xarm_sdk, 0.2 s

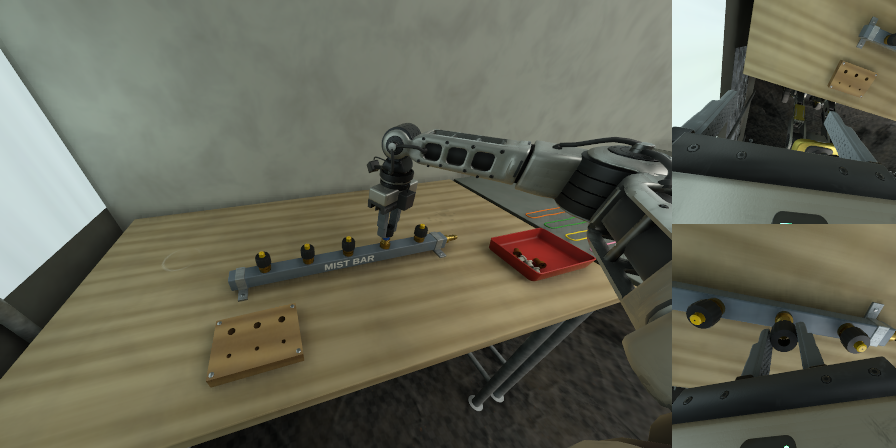R 500 -303 94, 0 0 -100, 34 -94 0, 30. L 380 300 373, 0 0 -100, 0 -100 0, 110. Base. Head -20 34. Camera 123 -30 417, 77 -28 -57, -34 -94 0
right.set_servo_cartesian([499.7, -303.3, 94.0, -179.9, -0.2, 19.6])
right.set_gripper_position(233)
left.set_servo_cartesian([379.9, 299.5, 373.4, 180.0, -0.1, 0.1])
left.set_gripper_position(850)
base.move(0.0, 0.0, 0.0)
head.move(-20.1, 34.5)

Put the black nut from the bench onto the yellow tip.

right.set_servo_cartesian([499.7, -303.3, 88.0, -179.9, -0.2, 19.6])
right.set_gripper_position(164)
left.set_servo_cartesian([379.8, 299.5, 373.4, 180.0, -0.1, 0.1])
